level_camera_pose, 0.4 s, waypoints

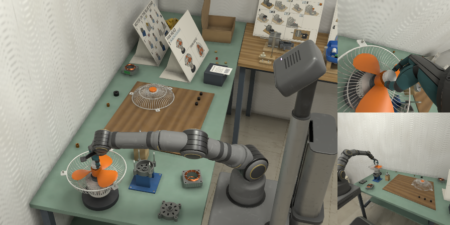R -292 1109 1195, 0 100 0, -44 0 90, 16, tips 12 19 104, 13 58 105, 5 38 53. Base. Camera 1297, -1 59 81, 100 1 0
R427777549500600500456500590016t500500500i500500500m500500500 B500500500

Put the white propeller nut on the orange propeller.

R427777548500600500473500596018t500499500i500502500m500500501
